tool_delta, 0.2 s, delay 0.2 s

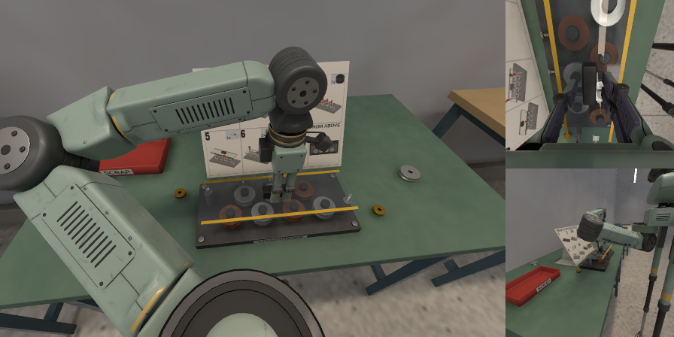R 59 382 282, 0 100 0, 11 0 -99, 39. Base. Head -7 49. Camera 496, 0 75 66, 100 0 0

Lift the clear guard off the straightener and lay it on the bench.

R500500509500500500500 B500500500
